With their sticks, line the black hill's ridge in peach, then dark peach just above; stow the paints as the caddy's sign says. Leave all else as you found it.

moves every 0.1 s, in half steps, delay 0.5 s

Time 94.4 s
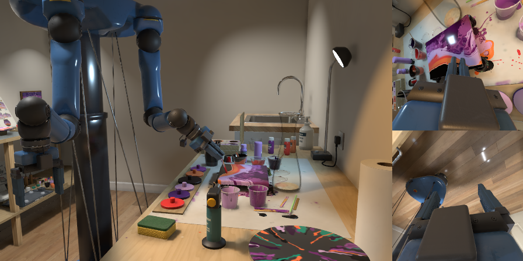C509 R396576447500600500441500419094e384539523 L525574552573568506453557433009e450541621

L496500494
L496500494497500503500
L498498495
L499496496
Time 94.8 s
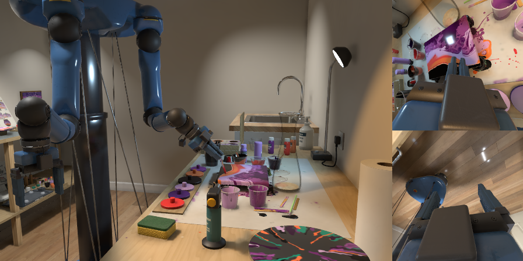C509 R396576447500600500441500419094e384539523 L524574551573568505452556433009e450541621

L504490495
L510484495
L508486496
hold
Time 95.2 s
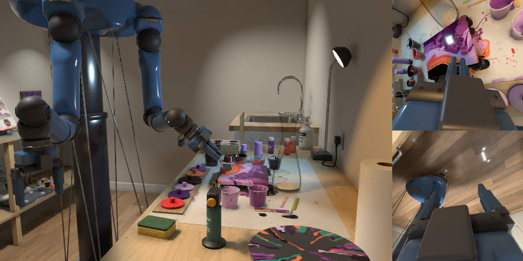C509 R396576447500600500441500419094e384539523 L523574550572569505451556433009e450541621

hold
hold
L514490516499498502500
L528482534497496501500
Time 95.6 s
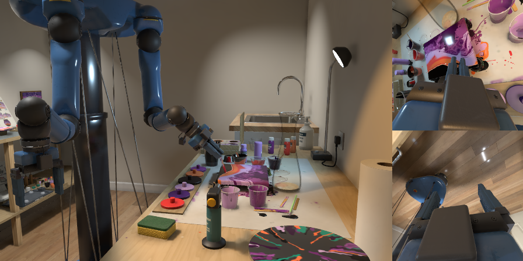C509 R396576447500600500441500419094e384539523 L524571549572569504451555432009e450541619

L545480552495496502500
L558482568494494504500
L564484576494492506500
L564488576492494504500
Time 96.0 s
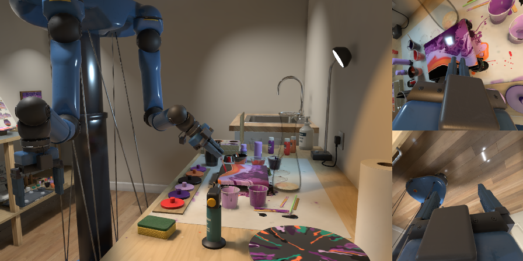C509 R396576447500600500441500419094e384539523 L525570550572570504451555432009e451541619

L564488576492494504500
L562490575492492504500
L562490575492492504500
L562490575492492504500
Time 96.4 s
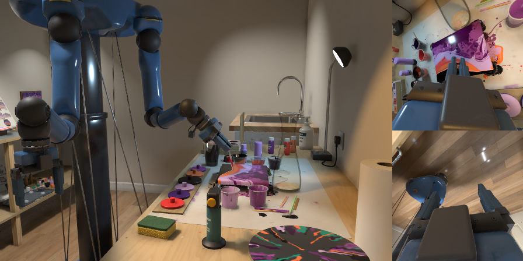C509 R396576447500600500441500419094e384539523 L537566564569572504452550428009e451542624

L562490575492492504500
L562490575492494504500
L562494575492494504500
L558500574492494504500
